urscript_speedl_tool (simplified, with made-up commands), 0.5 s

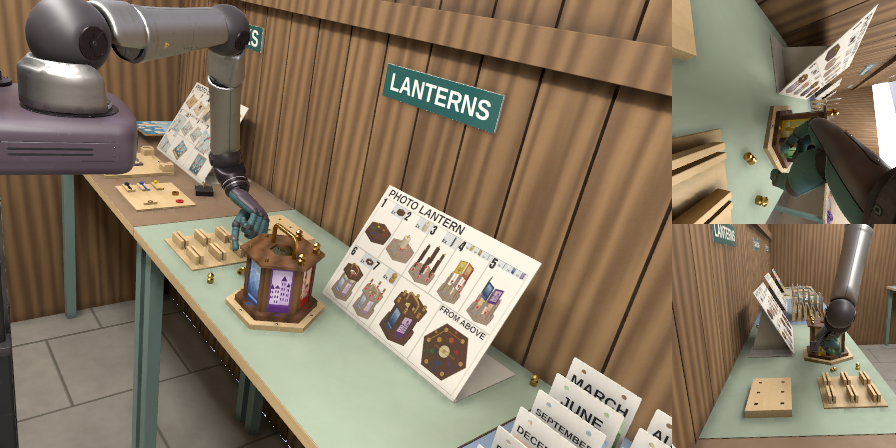R -128 575 1203, -12 82 -55, 95 -6 -30, 16, tips 15 25 124, 15 69 125, 7 43 75, -10 40 66, -22 39 60. Base. Camera 646, 6 37 93, 99 -16 0

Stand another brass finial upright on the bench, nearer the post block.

speedl(in_tool([0.028, -0.003, 0.027, -0.01, -0.17, -0.04]), a=5)
rq_move(210)
set_thumb([0.000, 0.000, 0.000])
set_index([0.000, 0.000, 0.000])
set_middle([0.000, 0.000, 0.000])
set_ring([0.000, 0.000, 0.000])
set_little([0.000, 0.000, 0.000])
set_base([0.000, 0.000, 0.000])
